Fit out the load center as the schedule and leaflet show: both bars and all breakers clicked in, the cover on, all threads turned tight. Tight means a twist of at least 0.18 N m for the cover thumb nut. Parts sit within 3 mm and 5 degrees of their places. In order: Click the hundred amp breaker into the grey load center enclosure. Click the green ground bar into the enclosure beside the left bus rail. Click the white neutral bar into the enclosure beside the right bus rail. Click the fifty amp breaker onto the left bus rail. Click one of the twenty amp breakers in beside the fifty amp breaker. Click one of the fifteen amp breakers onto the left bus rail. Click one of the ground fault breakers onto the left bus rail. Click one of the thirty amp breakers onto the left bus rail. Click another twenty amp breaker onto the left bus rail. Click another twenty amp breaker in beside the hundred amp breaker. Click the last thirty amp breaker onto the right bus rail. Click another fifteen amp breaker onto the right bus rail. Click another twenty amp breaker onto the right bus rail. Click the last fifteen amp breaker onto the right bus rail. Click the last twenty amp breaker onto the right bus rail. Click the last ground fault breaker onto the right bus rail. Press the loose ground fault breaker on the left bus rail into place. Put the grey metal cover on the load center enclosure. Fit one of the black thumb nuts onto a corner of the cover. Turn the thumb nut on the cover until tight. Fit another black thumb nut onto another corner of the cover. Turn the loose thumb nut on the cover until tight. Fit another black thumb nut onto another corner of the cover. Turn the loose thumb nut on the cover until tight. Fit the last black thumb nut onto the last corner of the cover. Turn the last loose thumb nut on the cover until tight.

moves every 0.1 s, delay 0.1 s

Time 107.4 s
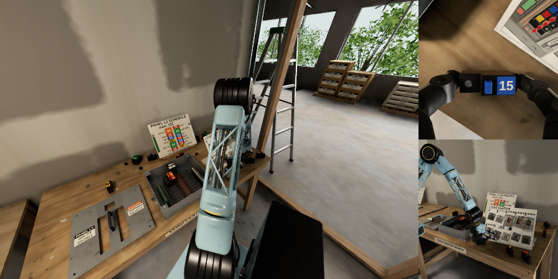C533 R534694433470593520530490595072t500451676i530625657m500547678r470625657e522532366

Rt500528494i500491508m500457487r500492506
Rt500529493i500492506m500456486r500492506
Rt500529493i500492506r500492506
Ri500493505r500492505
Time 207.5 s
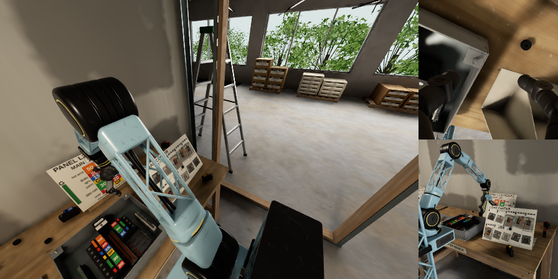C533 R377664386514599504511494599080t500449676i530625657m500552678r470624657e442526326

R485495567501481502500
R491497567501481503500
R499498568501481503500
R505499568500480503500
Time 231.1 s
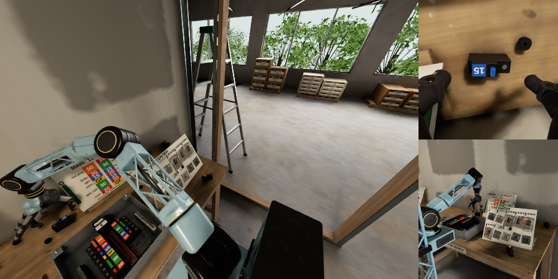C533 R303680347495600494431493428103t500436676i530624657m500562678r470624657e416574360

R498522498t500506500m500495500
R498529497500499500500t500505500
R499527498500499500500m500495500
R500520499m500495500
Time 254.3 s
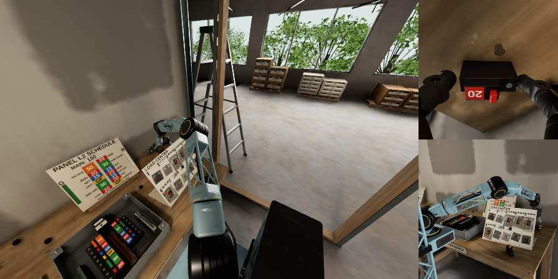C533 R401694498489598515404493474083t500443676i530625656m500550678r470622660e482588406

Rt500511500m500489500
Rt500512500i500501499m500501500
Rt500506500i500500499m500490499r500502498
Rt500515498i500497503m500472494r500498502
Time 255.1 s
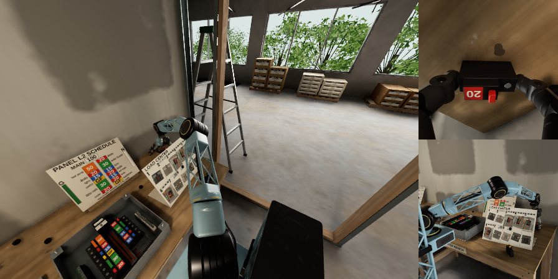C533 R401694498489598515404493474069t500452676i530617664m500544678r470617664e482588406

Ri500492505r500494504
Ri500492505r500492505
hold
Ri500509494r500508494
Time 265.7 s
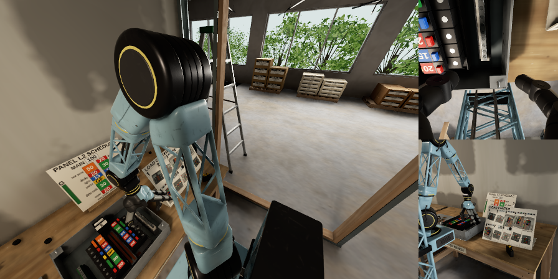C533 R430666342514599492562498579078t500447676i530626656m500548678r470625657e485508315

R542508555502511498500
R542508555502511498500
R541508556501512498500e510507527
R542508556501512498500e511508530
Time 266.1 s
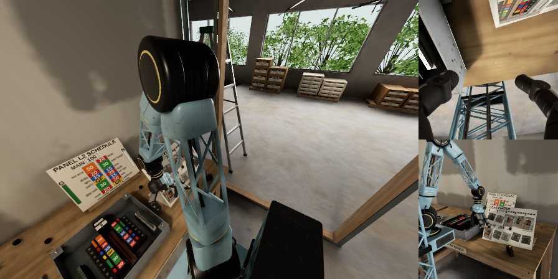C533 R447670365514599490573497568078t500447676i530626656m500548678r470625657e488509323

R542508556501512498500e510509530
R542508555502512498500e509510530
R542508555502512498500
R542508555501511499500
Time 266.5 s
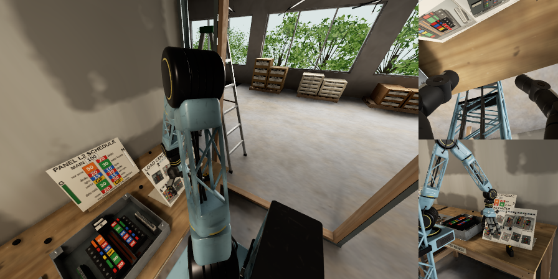C533 R464672387513598487584496555078t500447676i530626656m500548678r470625657e493513335

R542508556501510499500
R542508556501510498500e513516534
R541508555501509498500e514518534
R539509552501508499500e514519532
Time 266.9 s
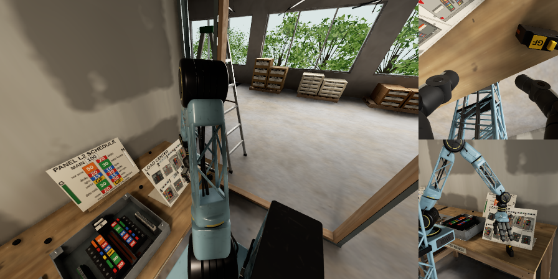C533 R481675410512598486591495541078t500447676i530626656m500548678r470625657e498519349

R531510540501506499500e510516526
R522511526
R510508512501501499500
hold
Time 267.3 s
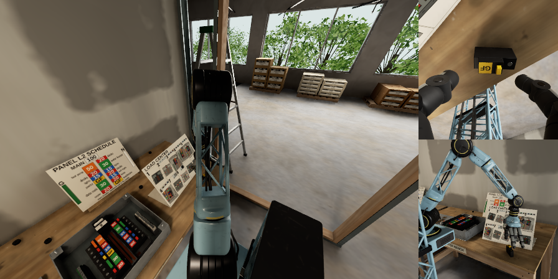C533 R494679426512598485594494533078t500447676i530626656m500548678r470625657e503526360

R500500500
hold
R501502500501500500500i500499500m500503501r500500499
R502511498t500498500m500505501
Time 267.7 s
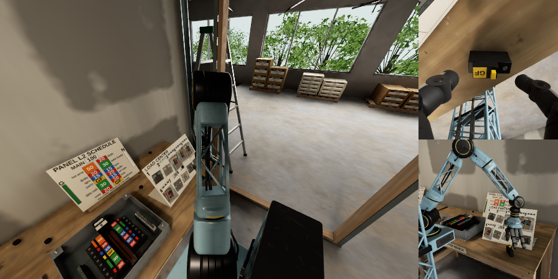C533 R495680428512598485594493533078t500447676i530626656m500548678r470625657e503526362

R504520496i500501499m500505500r500501499
R504526496t500498500i500505496r500504496
R504526496i500505496
R503521497501500500500i500502498r500504496
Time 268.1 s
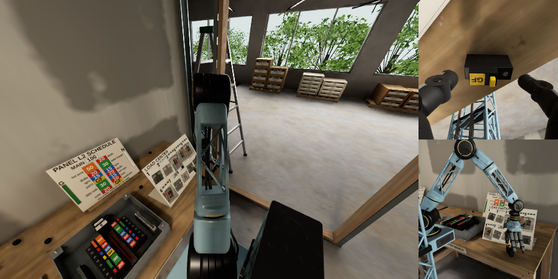C533 R497687426512598485594493533084t500445676i530623659m500553678r470622659e502529365

R502514498t500499500
R501507499
Ri500502498
hold
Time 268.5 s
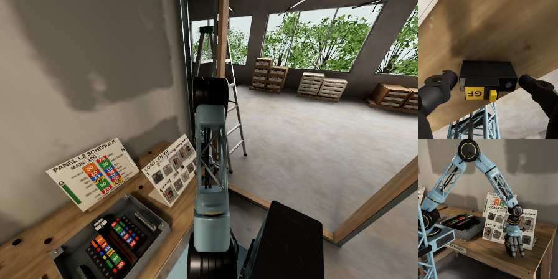C533 R498694426512598486594493533085t500445676i530623659m500554678r470622659e502532368

hold
Rt500503500i500502498m500496500r500502498
Rt500507500m500493500
Rt500510500m500490500
Rt500512500m500489500r500503497
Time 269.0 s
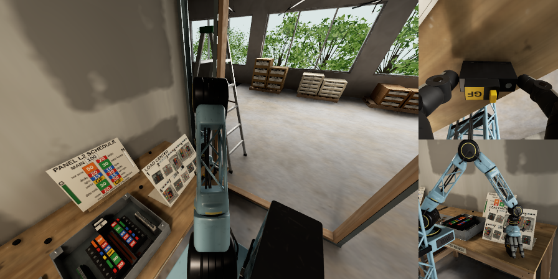C533 R498694426512598486594493533078t500448676i530622660m500549678r470621660e502532368

Rt500507500m500494500
Rt500509499i500501499m500485498r500502498
Rt500518496i500498502m500469493r500499501
Rt500527493i500494505m500456487r500495504
Ri500492506r500493506
Rt500529493i500491506m500456486r500492506
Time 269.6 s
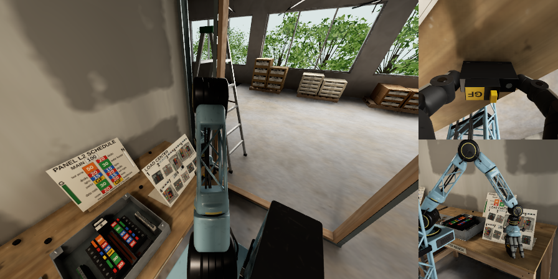C533 R498694426512598486594493533069t500453676i530618663m500546678r470617663e502532368

Ri500493505m500456487r500493505
Ri500492505r500495503
Ri500492505
Ri500512491r500506496
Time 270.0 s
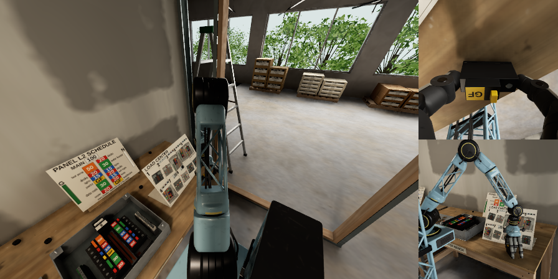C533 R498694426512598486594493533069t500453676i530608670m500546678r470606672e502532368

Ri500514490r500506496
Ri500514490
Ri500509492r500506496
Ri500507493r500509493
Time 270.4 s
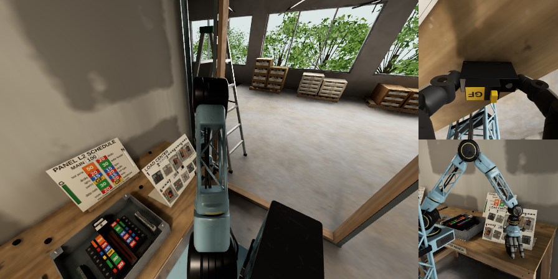C533 R498694426512598486594493533069t500453676i530620661m500546678r470610669e502532368

Ri500505495r500509493
Rr500508493
hold
hold
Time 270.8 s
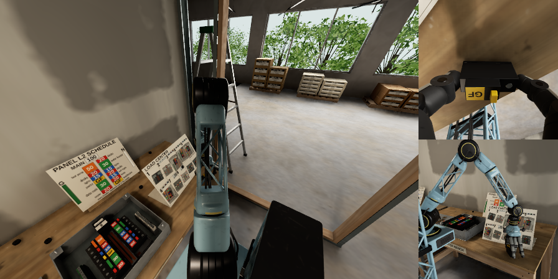C533 R498694426512598486594493533069t500453676i530623659m500546678r470619661e502532368

hold
R498484496500499500500e504491488
R494468491
R486457477500497500500
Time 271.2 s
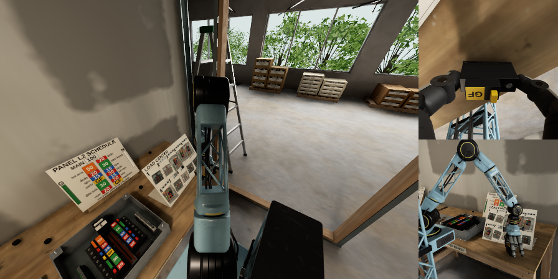C534 R497690424512598486594493533069t500453676i530623658m500546678r470621660e502531366

R476459463500494500500
R469465454500492500500
R467470449499492500500e491474452
R466474447499491500500e493478454
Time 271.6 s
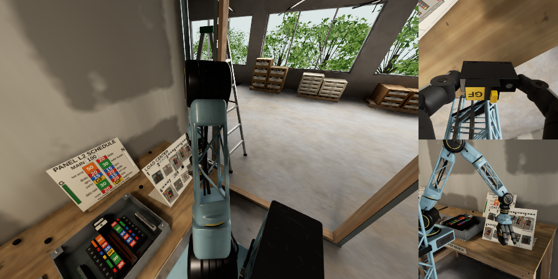C533 R487674410513598489591492541069t500453676i530623658m500546678r470621659e499519349

R465476447499490500500e493480453
R464478446499490500500e493483454
R464481445499490500500e494486455
R464485445499489500500
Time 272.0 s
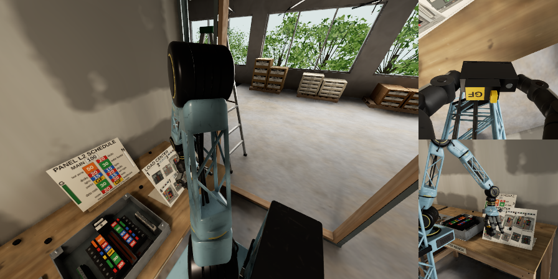C533 R473665388515598491584492553069t500453676i530623658m500546678r470621659e496510329

R464488444499489500500
R463491444498489500500
R463494444498489501500
R463499444499489501500
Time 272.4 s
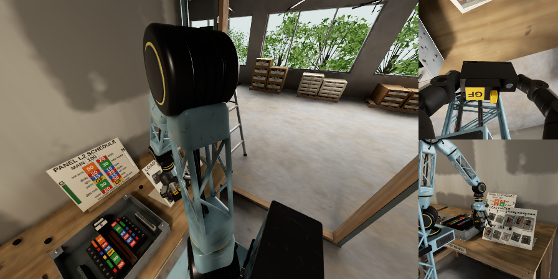C533 R458660365517598493575491566069t500453676i530623658m500546678r470621659e494506312

R463502443499489501500
R463506444498489500500
R463508445498490500500
R463512444499491501500
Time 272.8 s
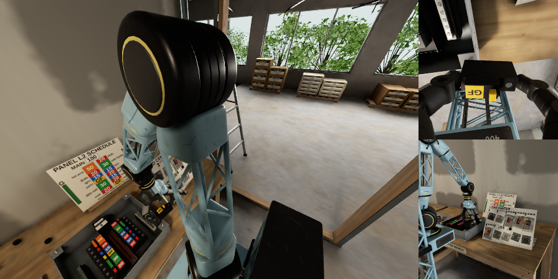C533 R444662342519598496564491577069t500453676i530623658m500546678r470621659e492505303

R464515444499491501500
R466522448498492501500e473508524
R469529455498493501500
R479533471
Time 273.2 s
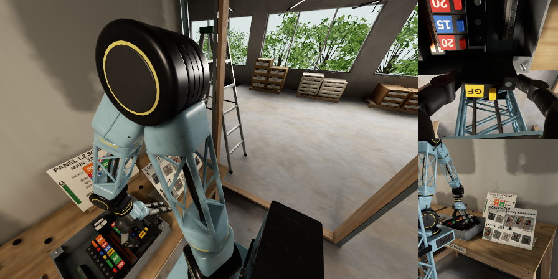C533 R430669321519598498554491584069t500453676i530623658m500546678r470621659e484506307

R490531485499498501500
R497519495499499501500
R499507499
hold
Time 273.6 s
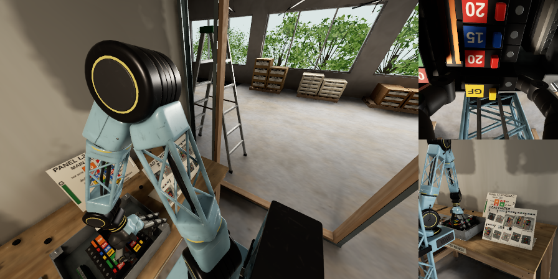C533 R426679315519598498551492586069t500453676i530623658m500546678r470621659e472511317

hold
hold
hold
R496500503497501502500
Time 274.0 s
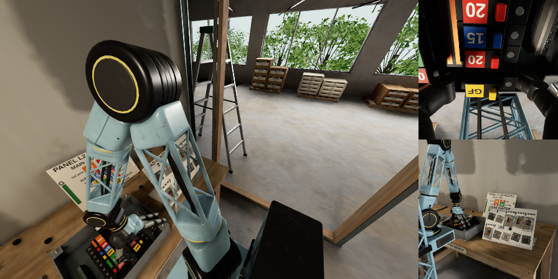C533 R425679315518598498551492586069t500453676i530623658m500546678r470621659e471511318

R493500506495502503500
R493502506496501503500
R496504503
R498504500
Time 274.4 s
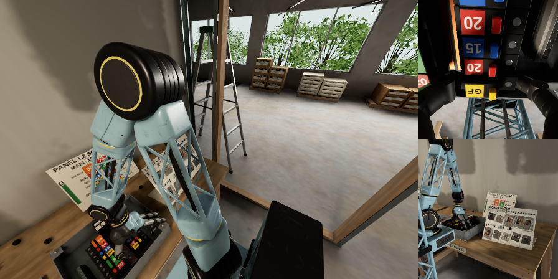C533 R423680316515599493552498585069t500453676i530623658m500546678r470621659e472512320

R499503500
hold
hold
hold
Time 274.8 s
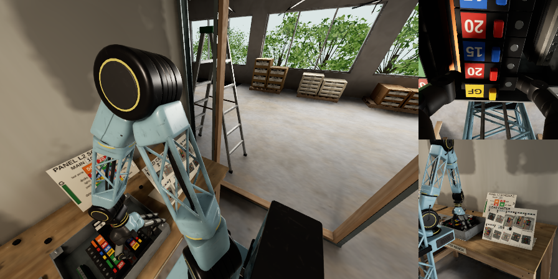C533 R423681317515599493552498585069t500454675i530623658m500546678r470621659e471512322

R500503500
R499507500
R499508500
R499507500
R500509501
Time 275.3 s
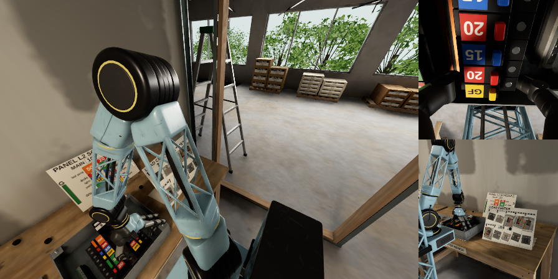C533 R423683316515599493552498585069t500454675i530624658m500546678r470622659e469513323

R500512501
R499512501
R499511501i500505495r500505496
hold
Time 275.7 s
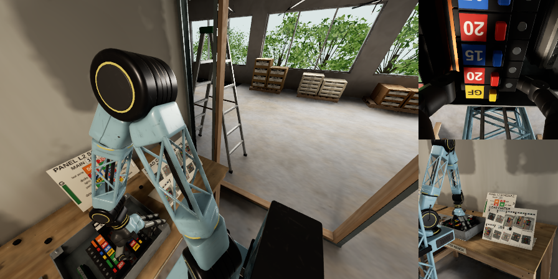C533 R422683317515599494552497585069t500454675i530624657m500546677r470622659e467514323

Ri500505495r500506495
R499509501i500505495r500501499
R499503501i500505495
R499497501i500501498
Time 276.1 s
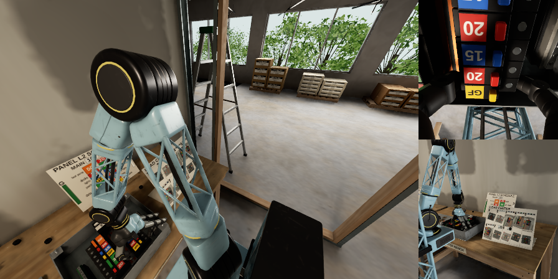C533 R422683317515599493552498585069t500454675i530627654m500546677r470627654e467514323

R499496501
hold
hold
hold
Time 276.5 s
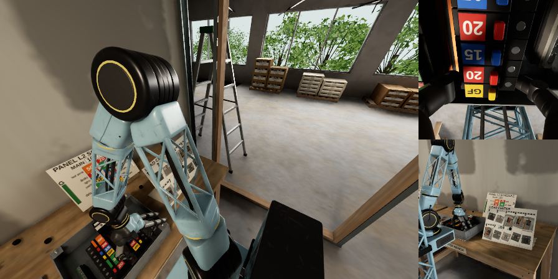C533 R423683317515599493552498585069t500453675i530626655m500545677r470626656e469513322

Rt500496500i500499502m500507500
Rt500494500m500510500
R499497500t500493500i500499501m500513500
hold
Rt500499500i500501499m500499500
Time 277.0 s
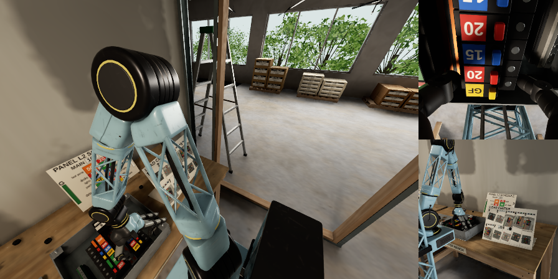C533 R423682317515599493552498585081t500449675i530626656m500553678r470626656e469513322

Rt500502500i500505495m500494500
Ri500505495
Ri500504496
hold
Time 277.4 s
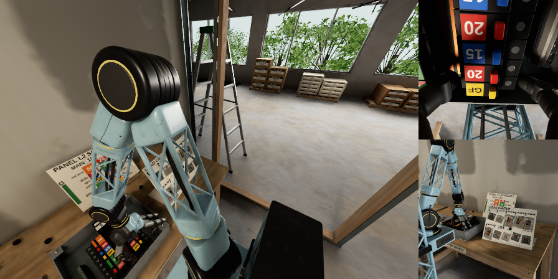C533 R423682317515599493552498585081t500448675i530624657m500552678r470626656e469513322

Ri500504496
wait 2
R499497501e503500502
R499493501
R499487502
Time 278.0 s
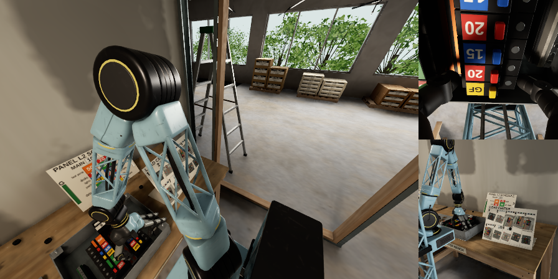C533 R423681317515599493552498585079t500449675i530625656m500551678r470626656e470513322

R499482502
R497480502
R497480501
R496481501
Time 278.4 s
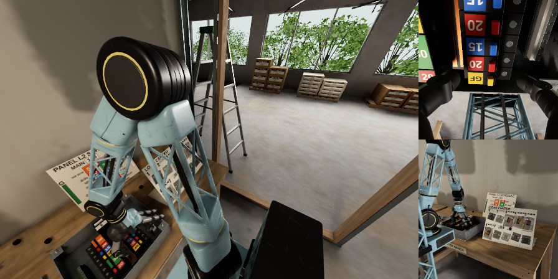C533 R422674317515599493552498585079t500449675i530625656m500551678r470626656e475510318

R497483500
R498490500
hold
hold
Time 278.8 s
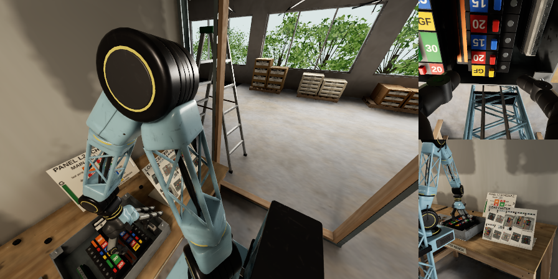C533 R421668318515599493552498585079t500449675i530625656m500551678r470626656e480508313

hold
R484498494t500502500i500499500m500498500r500499501
R466497487501500501500t500505500m500495500
R448496481502500503500t500509500m500491500r500499501
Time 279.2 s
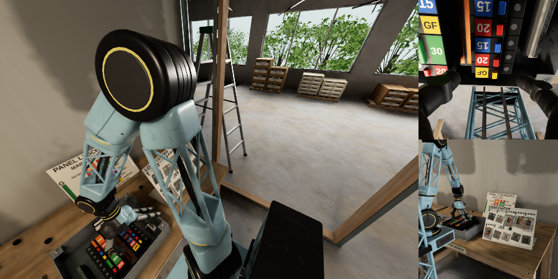C533 R416668316515599493552498585078t500449675i530623658m500550678r470626656e478508313

R441495477502500505500t500511500m500489500e473510511
R437494475502500506500t500512500m500488500e470511509
R436494475503500507500t500512500m500488500e468511505
R436494475503500507500t500511500m500488500e467511501
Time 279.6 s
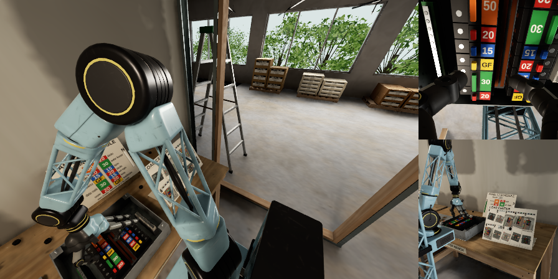C533 R392666307509600496552498585054t500461675i530619662m500538678r470625657e467512317

R439494475502500507500t500511500m500488500e468512500
R450496480502500505500t500502500m500497500e473512499
R463497486501500504500t500510497i500503498m500484495r500497503e479509498
R480498493t500501500i500505495m500499500r500499500e490504498
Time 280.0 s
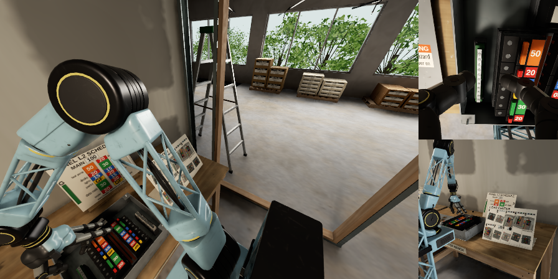C533 R370664298502600500553499585034t500470675i530619662m500527678r470625657e454517318

R493499498500500502500t500503501i500505495m500498501e497501499
Rt500502500i500503498m500497500r500500499
Rt500514496i500495504m500479492r500496504
R501500500500499500500t500497501i500501499m500505501r500502499
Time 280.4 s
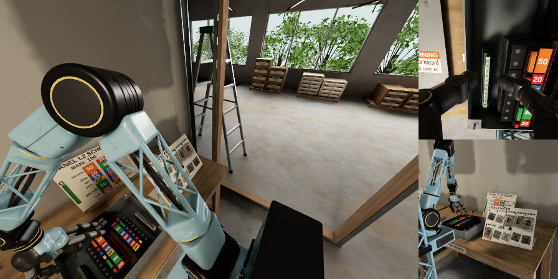C533 R366664297500600500552500585023t500474675i530624658m500521677r470623658e451519317

R509500503500491500500t500491502m500514503r500502499
R517501505500480500500t500484502m500522504
R521501506501467500500t500486501m500516501
R518502505501457500500t500487500m500513500e512498514
